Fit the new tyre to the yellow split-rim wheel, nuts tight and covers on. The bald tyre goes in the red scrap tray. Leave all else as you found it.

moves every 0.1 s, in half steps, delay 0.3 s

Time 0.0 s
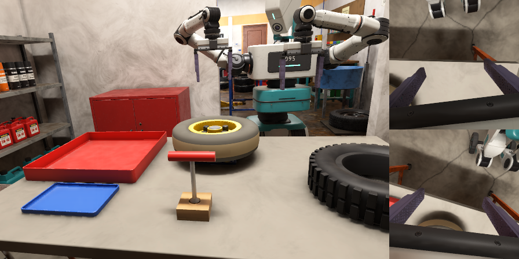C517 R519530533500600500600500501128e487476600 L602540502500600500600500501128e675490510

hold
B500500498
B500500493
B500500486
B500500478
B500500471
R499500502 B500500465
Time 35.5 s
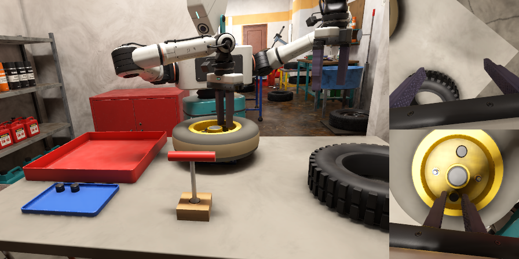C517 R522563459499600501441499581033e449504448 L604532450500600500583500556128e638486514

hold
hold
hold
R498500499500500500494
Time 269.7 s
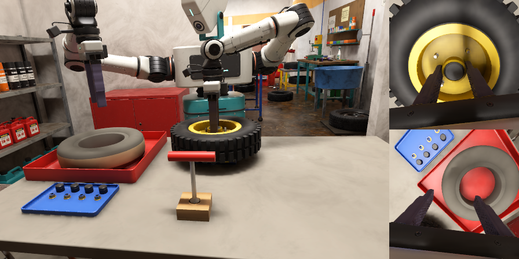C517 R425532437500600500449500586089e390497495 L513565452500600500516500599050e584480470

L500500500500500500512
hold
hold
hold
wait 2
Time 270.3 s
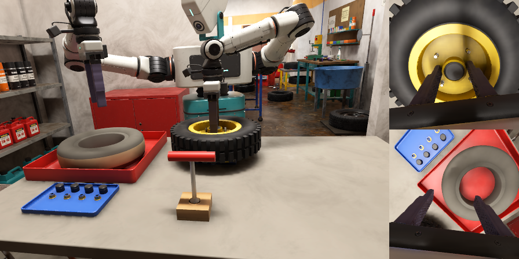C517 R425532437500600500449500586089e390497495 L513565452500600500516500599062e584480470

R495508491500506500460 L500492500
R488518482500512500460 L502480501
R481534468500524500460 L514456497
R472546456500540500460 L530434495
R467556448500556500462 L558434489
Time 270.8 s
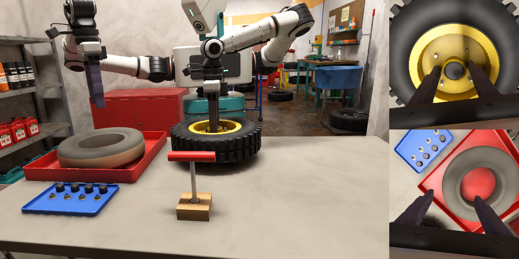C517 R425534435500600500452500588089e390497494 L513564452500600500516500599062e584480470

R465560443500570500500 L584450485
R465560443498578499500 L597464479e581490529
R464560444497580501500 L602472479
R464558444499582502500e517502474 L603474480
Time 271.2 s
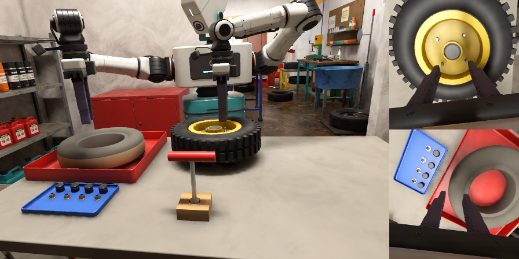C517 R417546424500600501493499600022e392501490 L525550450500600500516500599062e596475475

R465558443499582502500 L603476480
R463558442497580501500 L603474480
R463562442497576501500 L603474480
R466558445497564501500 L602476477e554508537
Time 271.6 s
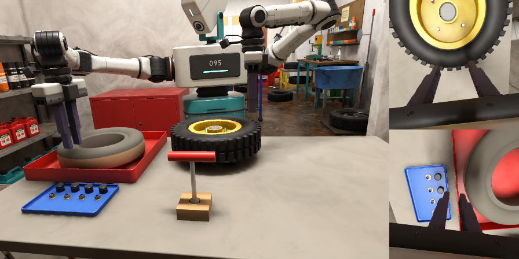C517 R410559411500600501552499585022e396502484 L548544445499600500516500599062e614476483

R471552449497548501500 L602476477e547506539
R478538463497530501500 L603474480e544510535
R486522477497516501500 L601474481e538512533
R494508489 L594478482e530510527
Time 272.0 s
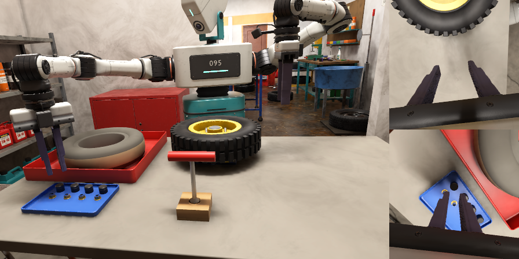C517 R402572399500600501586500551022e403506474 L571538441499600500516500599062e627478491

L582480484
R501500498 L559484487
R501500498500500500500 L533490492
L515496495
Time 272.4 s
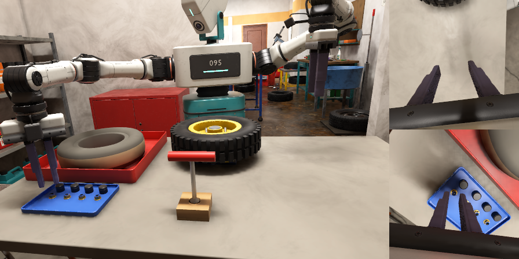C517 R400576396500600500590500544022e405508472 L592533437499600500516500599062e634481497

R500500500
hold
hold
R500508500
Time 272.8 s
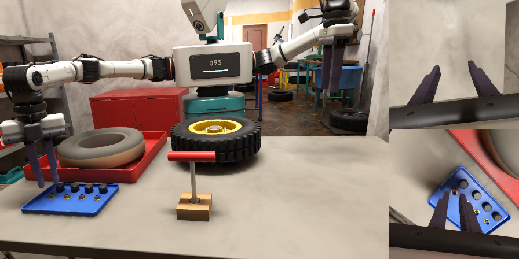C517 R400576396500600500590500544022e406508471 L597532436500600500516500599062e635481498

R498516499
R498530499
R500538500
R500532500
R500522500
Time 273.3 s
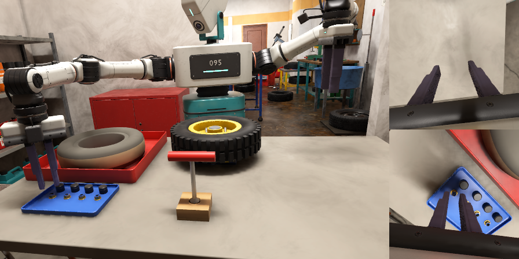C517 R400578396500600500590500544022e406509471 L597532436500600500516500599062e635481498

hold
hold
R500500500
R500500500500500500487
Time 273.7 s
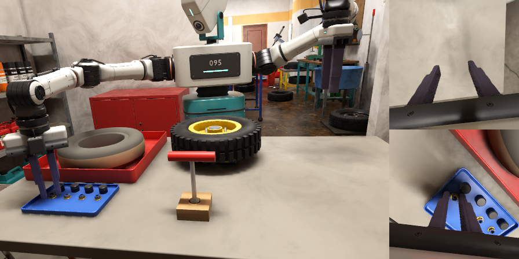C517 R400584396500600500590500544022e406512471 L597532436500600500516500599062e635481498

hold
hold
hold
hold
R500500500500500500496
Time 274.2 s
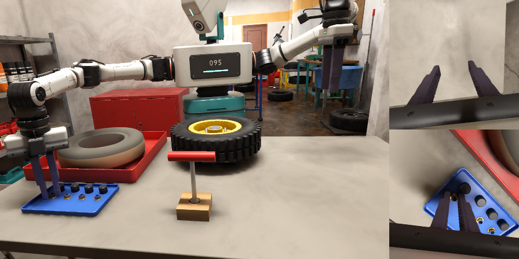C517 R400584396500600500590500544012e406512471 L597532436500600500516500599062e635481498

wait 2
R500488500500496500500
R506472502500490500500
R524456510500474500500
R545446516500456500500
R567454527500442500500e481476520
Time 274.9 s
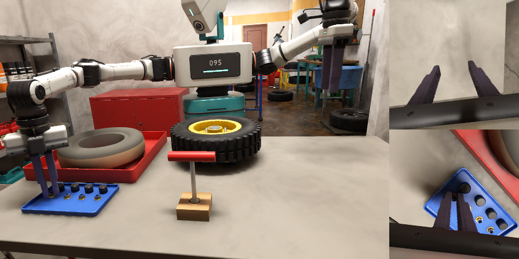C517 R401582396500600500588500548012e405510472 L597532436500600500516500599062e635481498

R586466533503434499500e487480516
R591472535503426499500e491488511
R590474534501420498500e495488507
R586474533501418498500e502486501
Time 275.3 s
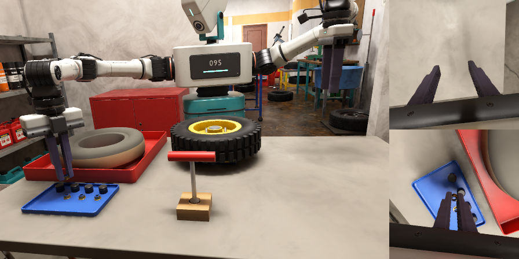C517 R412573401499600499566501575012e402506475 L597532436500600500516500599062e635481498

R584474532503414499500
R584476532503412499500
R582476531500412500500
R580476531500410500500
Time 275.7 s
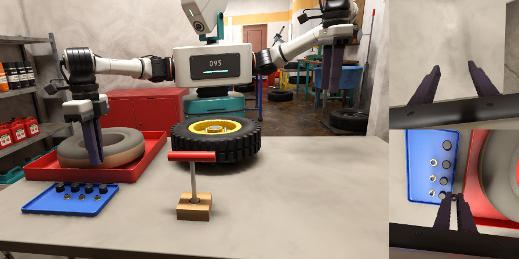C517 R432566408500600499510501600012e400503477 L597532436500600500516500599062e635482498

R579476528503410499500e520484482
R579478528503410499500e523482481
R580478531501408498500e525486480
R579478530500408500500
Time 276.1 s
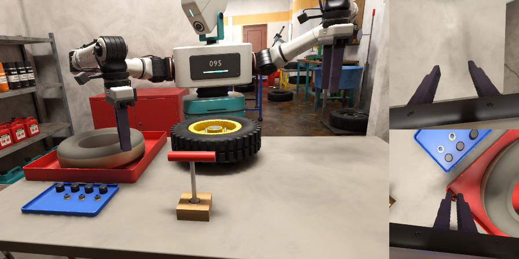C517 R452560416500600500437500577012e404501474 L597532436500600500516500599062e635481498

R579478530500410500500
R582484531501410498500
R584488532501412498500e542492472
R586492533500414500500e549490470
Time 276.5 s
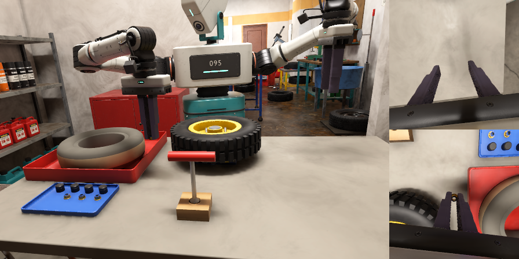C517 R470555423499600500402499517012e411498469 L597532436500600500516500599062e635481498

R589496532500416500500e553492470
R590500533501420498500e558498470
R594500534501424498500e564498470
R595500537501430498500e570498472
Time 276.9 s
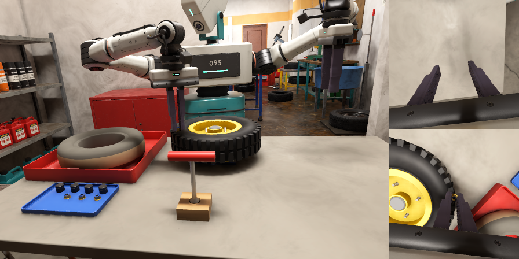C517 R487553430499600500409499459012e419497464 L597532436500600500516500599062e635481498

R595504537500438500500e577496475
R584518532500452500500
R567530525501466498500
R538534513501482498500
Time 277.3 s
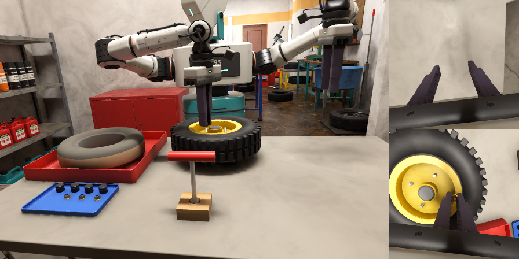C517 R507554438500600500445500416012e433496457 L597532436500600500516500599062e635481498

R513530505
R502516501
hold
R500500500
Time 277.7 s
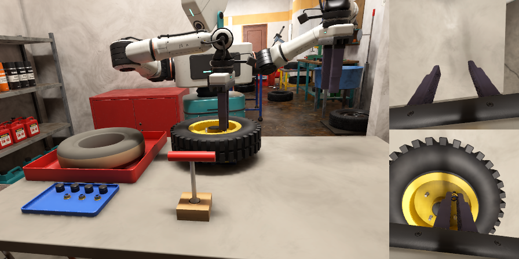C517 R520561443499600500465500406012e446499453 L597532436500600500516500599062e635481498

hold
R500502500
R500508500500496500500
R500514500500492500500
R500518500
R498516499500504500500
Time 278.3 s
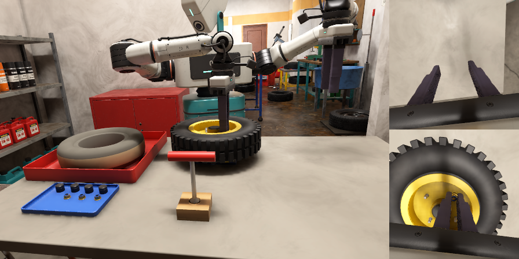C517 R520561443500600500465500406012e446500453 L597532436500600500516500599062e635481498

R500510500500532500500
R500508500500562500500e499492502
R500508500500588500500e497488503
R500508500500606500500e497488503
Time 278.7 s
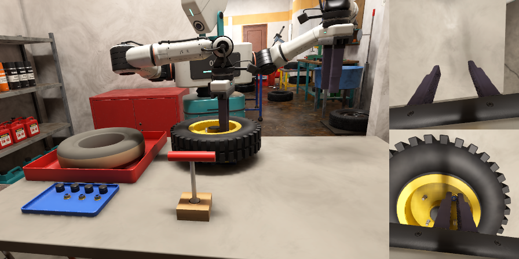C517 R520564442500600500463500407012e446501453 L597532436500600500516500599062e635481498

R499508502500614500500e499490502
R499508502500616500500e499490502
R499508502500616500500e497490503
R499508502500614500500e501490503
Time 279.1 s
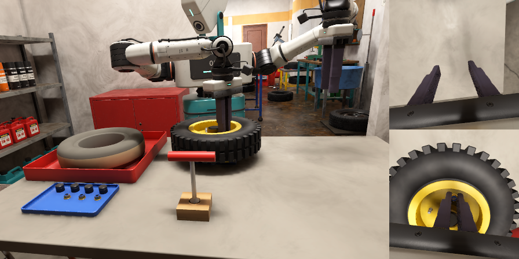C517 R520564442500600500418500443012e446499454 L597532436500600500516500599062e635481498

R500508500500614500500e501488503
R500508500500614500500e498486504
R500508500501616498500e503486503
R500508500501616498500e500486504
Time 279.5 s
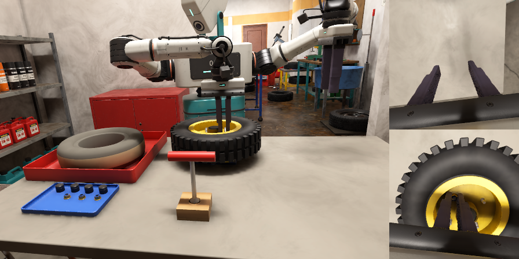C517 R520564442500600500404500527012e445496454 L597532436500600500516500599062e635481498

R502508501500614500500e503486503
R502508501502614501500e505484504
R502508501503616499500e502484505
R500508500500616500500e504482506
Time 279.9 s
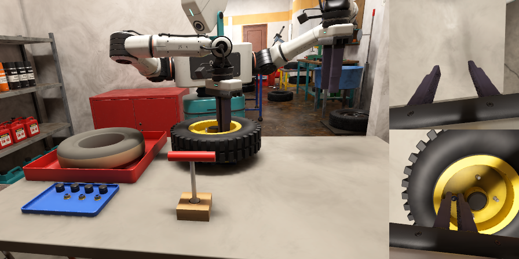C517 R520564442500600499470501595012e446491456 L597532436500600500516500599062e635481498

R500508500500614500500e504482506
R500508500500614500500e504482506
R500508500500616500500e508480507
R500508500500616500500e508480507
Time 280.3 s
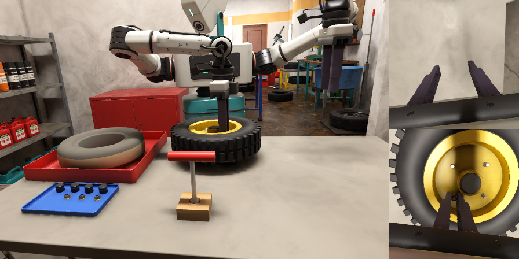C517 R520564443500600500554500584012e446487457 L597532436500600500516500599062e635481498

R500508500500614500500e508478507
R500508500500614500500e510478508
R500508500500616500500e511476511
R500508500500616500500e511476511
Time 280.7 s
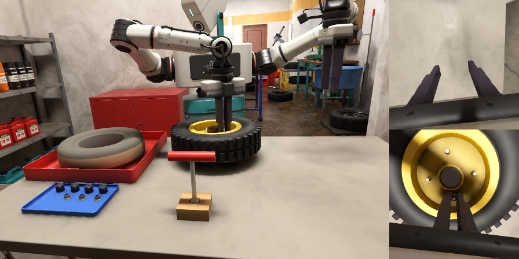C517 R520564443500600500599500513012e448482459 L597532436500600500516500599062e635481498

R500508500500614500500e513474512
R500508500500612500500e514474514
R500508500500598500500e512478513
R500506500500578500500e509482510
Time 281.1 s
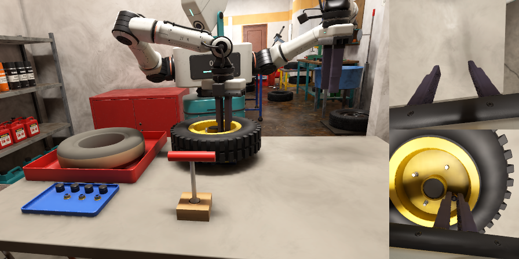C517 R520564443500600500573500432012e450476462 L597532436500600500516500599062e635481498

R500502500500546500500
R500498500
hold
hold
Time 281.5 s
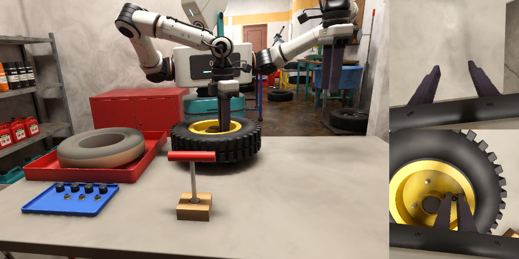C517 R520564443500600500516500401012e452472464 L597532436500600500516500599062e635481498

hold
hold
R500496500500466500500
R500496500500430500500e489516491
R500494500500408500500
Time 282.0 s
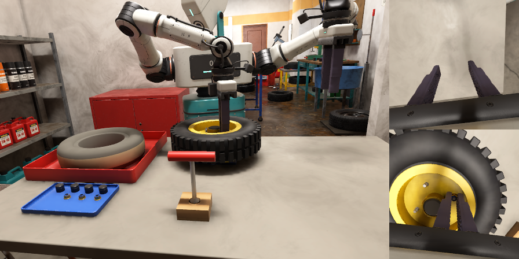C517 R520564443500600500513500401012e452472464 L597532436500600500516500599062e635481498

R500494500500396500500e486524488
R500492500500392500500
R500492500500390500500e489522489
R500492500500390500500e490520492
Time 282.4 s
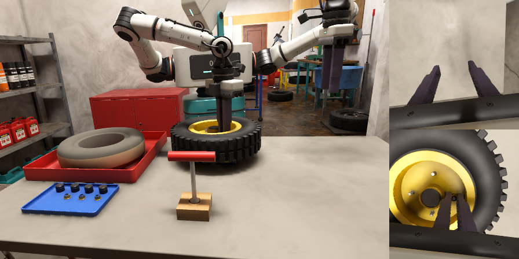C517 R520564443500600500572500430012e450477461 L597532436500600500516500599062e635481498

R500490500500390500500e492520493
R500490500500390500500e495520491
R500490500500390500500e493522491
R501488498500390500500e494518493
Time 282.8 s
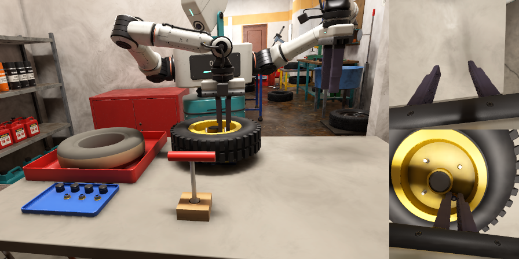C517 R520564443500600500600500497012e448481459 L597532436500600500516500599062e635481498

R501488498500390500500e496516494
R500488500498388499500e496516494
R500486500498388499500e495514496
R502486501500390500500e497514497
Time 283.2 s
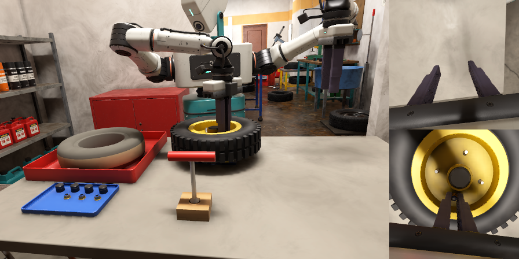C517 R520564443500600501560500580012e446487457 L597532436500600500516500599062e635481498

R502486501500390500500e497512497
R502486501498390499500e497510497
R502484501498390499500e497510497
R502484501500390500500e497514497
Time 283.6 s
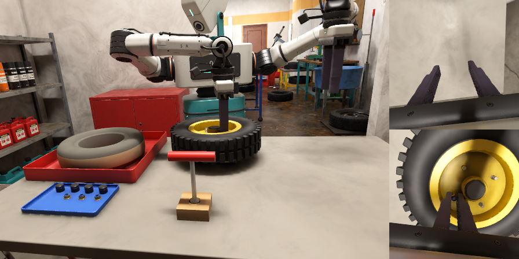C517 R519564443500600501490499599012e446491456 L597532436500600500516500599062e635481498

R502484501501390498500e499512497
R502484501501388498500e498506499
R502482501498388499500e498506499
R501482503498390499500e501508498
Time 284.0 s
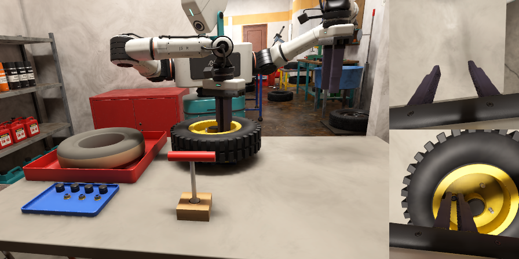C517 R520564442499600500418499558012e446495454 L597532436500600500516500599062e635481498

R501482503500390500500e501506498
R499482502500390500500e501506498
R499480502500392500500e498504499
R499482502500404500500e500502500
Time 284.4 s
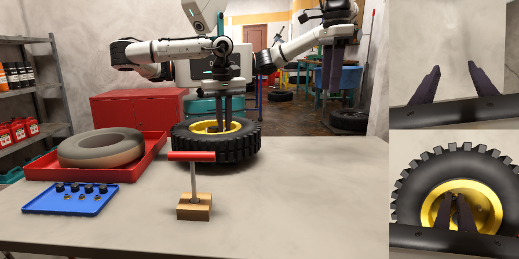C517 R520564442500600500406500466012e446499454 L597532435500600500516500599062e635481498

R498494504502422501500e503504499
R499506502502450501500
hold
hold
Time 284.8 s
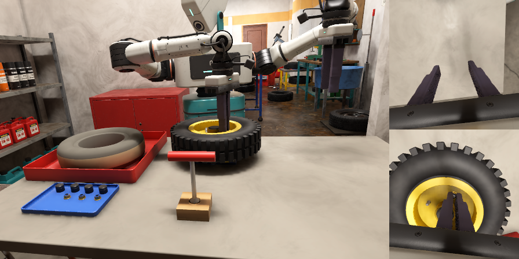C517 R520561442500600500452500412006e446500453 L597532436500600500516500599062e635481498

R500500500500500500512 L500500500
hold
hold
hold
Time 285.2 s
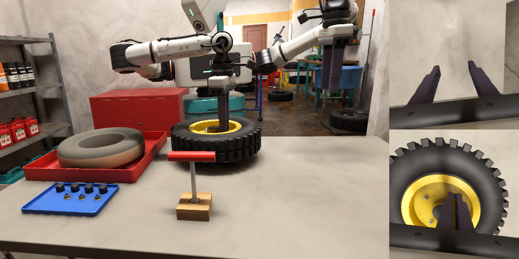C517 R520561442500600500460500408006e446500453 L597532436500600500516500599062e635481498

hold
R500504500
R500512500
R499516502
R499516502
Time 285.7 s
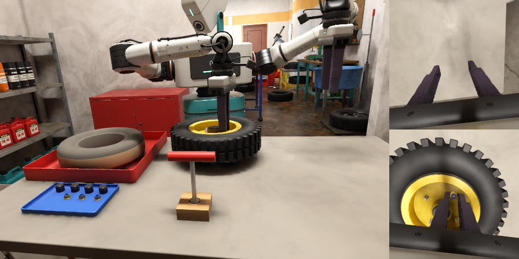C517 R520561442500600500460500408018e446500453 L597532436500600500516500599062e635481498

R500510500
hold
hold
R500500500500500500490
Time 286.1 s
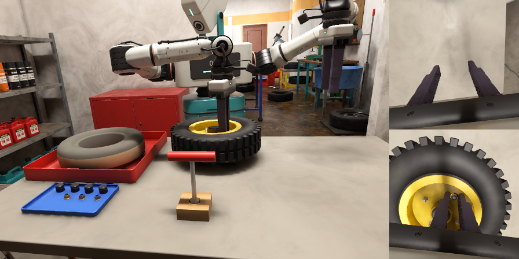C517 R520565443500600500460500408018e445502453 L597532436500600500516500599062e635481498

hold
hold
hold
hold
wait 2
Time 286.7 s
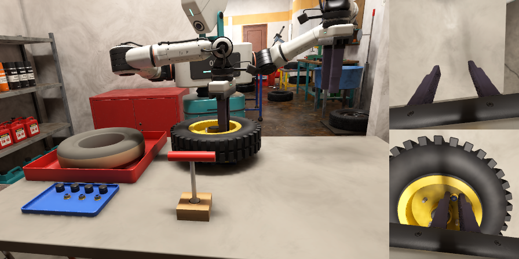C517 R520565443500600500460500408014e445502453 L597532436500600500516500599062e635481498

hold
R500500500500532500500
R500502500500564500500
R500502500500588500500e499488502
R500502500500604500500
R500502500500610500500
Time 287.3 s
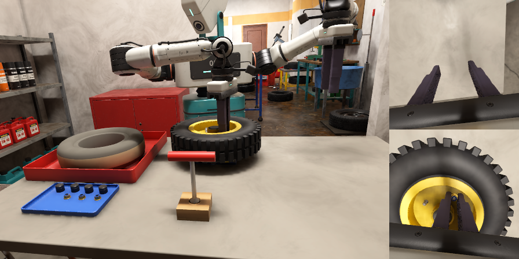C517 R520565443500600500439500421014e445502453 L597532436500600500516500599062e635481498

R500502500500612500500e498484504
R500502500500612500500
R500502500500612500500
R500502500500612500500e501488503
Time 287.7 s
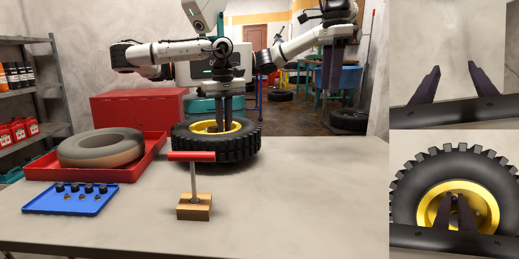C517 R520565443500600500400500492014e445498454 L597532436500600500516500599062e635481498

R500502500500612500500
R500502500500612500500e498484504
R500502500500612500500
R500502500500610500500
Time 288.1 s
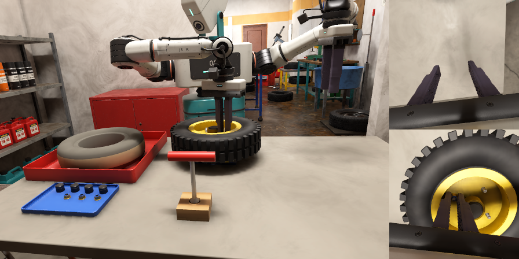C517 R520565443500600500429500570014e446496454 L597532436500600500516500599062e635481498

R500502500500610500500e502482505
R500502500500612500500
R500502500500612500500
R500502500500612500500e504480506
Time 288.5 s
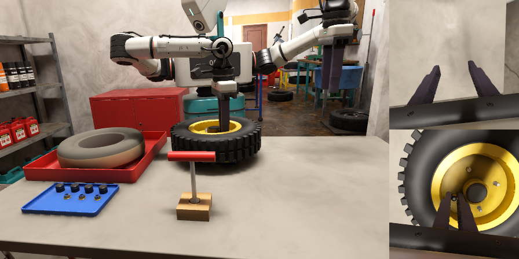C517 R520565443500600500507500600014e446492455 L597532436500600500516500599062e635481498

R500502500500612500500
R500502500500612500500e505476509
R500502500500612500500
R500502500500612500500
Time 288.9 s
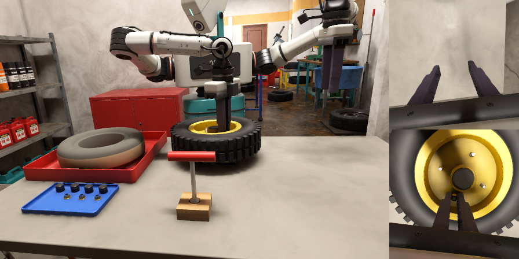C517 R520565443500600500573500568014e446489456 L597532436500600500516500599062e635481498

R500502500500612500500e510476508
R500502500500612500500
R500502500500610500500
R500502500500610500500e511474511
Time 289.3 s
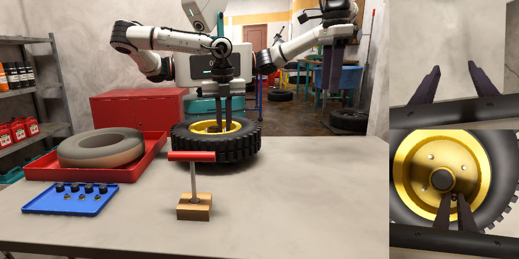C517 R520565443500600500597500477014e448483458 L597532436500600500516500599062e635481498

R500502500500610500500
R500502500500596500500
R500500500500574500500
R500496500500542500500e507484509
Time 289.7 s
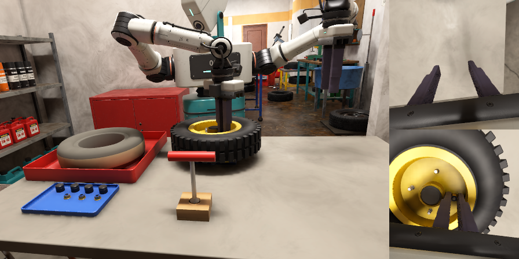C517 R520565443500600500547500412014e449477461 L597532436500600500516500599062e635481498

R500494500
R500492500500502500500
hold
hold
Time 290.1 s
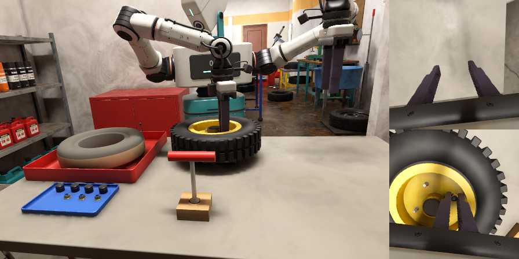C517 R520565443500600500513500401014e450475462 L597532436500600500516500599062e635481498

R500500500
hold
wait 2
R499500502500500500510
hold
